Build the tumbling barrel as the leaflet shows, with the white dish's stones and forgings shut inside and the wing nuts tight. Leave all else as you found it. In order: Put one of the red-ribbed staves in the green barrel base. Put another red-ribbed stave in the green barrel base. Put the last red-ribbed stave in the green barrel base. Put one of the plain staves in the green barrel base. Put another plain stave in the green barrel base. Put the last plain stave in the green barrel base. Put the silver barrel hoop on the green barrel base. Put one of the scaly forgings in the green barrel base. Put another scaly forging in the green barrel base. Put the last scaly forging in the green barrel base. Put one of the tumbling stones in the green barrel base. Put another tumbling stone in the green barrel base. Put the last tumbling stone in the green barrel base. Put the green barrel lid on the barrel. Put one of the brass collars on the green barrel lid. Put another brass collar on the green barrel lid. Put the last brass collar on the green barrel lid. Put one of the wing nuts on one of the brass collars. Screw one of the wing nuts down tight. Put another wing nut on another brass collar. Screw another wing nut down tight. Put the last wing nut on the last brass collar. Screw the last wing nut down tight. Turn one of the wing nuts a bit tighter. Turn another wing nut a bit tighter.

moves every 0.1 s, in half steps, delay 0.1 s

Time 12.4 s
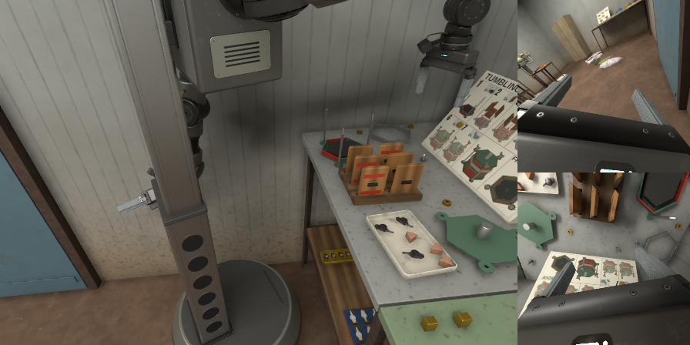C534 R617574443500600500457500590110e596483390 L369664445411514457475563573110e436590487

hold
hold
hold
R493504495500490500500
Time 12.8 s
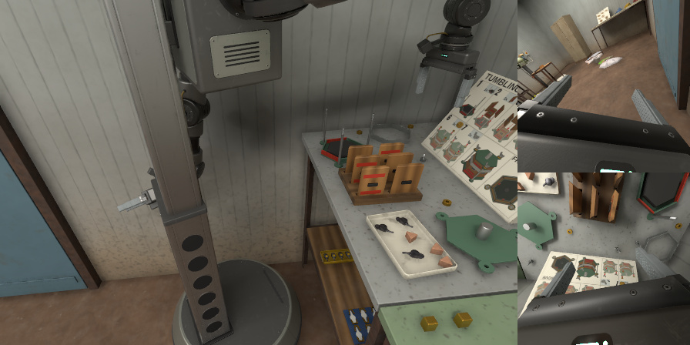C534 R617574443500600500457500590110e596483390 L369664445411514457475563573110e436591487

R486508492500476500460
R475518484500456500460
R465524478500438500460
R454532470500420500460
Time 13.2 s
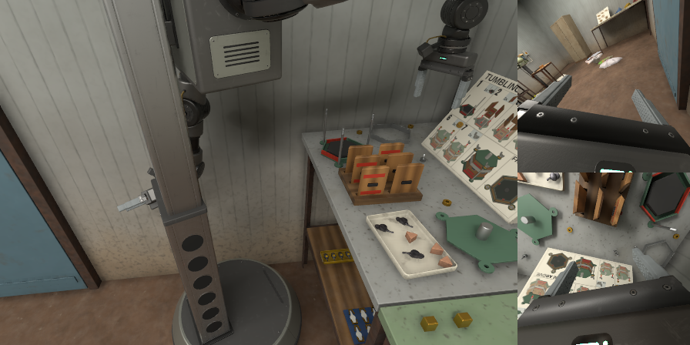C534 R614576441500600500443500582092e596483388 L369664445411514457475563573110e436590487

R448536467500410500460e503498471
R444540464500404500471e502496474
R442538465500402500500
R442540465500402500500
